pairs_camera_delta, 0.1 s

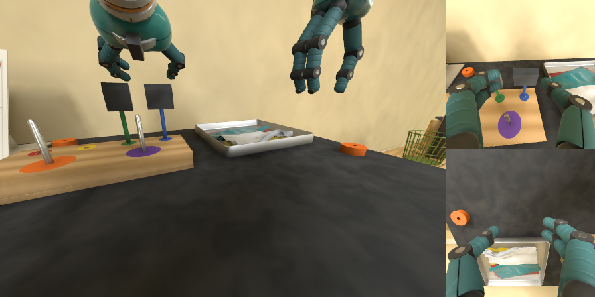R 170 -109 247, 0 94 35, -90 15 -41, 72, tips 0 -45 146, 12 44 147, -12 44 147. L -151 -156 300, -32 6 95, 94 -7 32, 67, tips 0 43 146, 12 -42 147, -12 -42 147. Base. Head 0 20. Camera 156, 0 -94 -34

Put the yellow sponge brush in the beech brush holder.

R: position x=-5 y=-7 z=-1 rotation rx=+0.0 ry=+8.5 rz=+3.1 grip=+1 thumb thumb_x=+0 thumb_y=+0 thumb_z=+0 index index_x=+0 index_y=+0 index_z=+0 middle middle_x=+0 middle_y=+1 middle_z=+0 | L: position x=-7 y=-3 z=-5 rotation rx=-5.0 ry=+1.8 rz=-0.4 grip=-4 thumb thumb_x=+0 thumb_y=-1 thumb_z=+0 index index_x=+0 index_y=+1 index_z=+0 middle middle_x=+0 middle_y=+1 middle_z=+0 | base forward=+0 left=+0 turn_left=+0.0
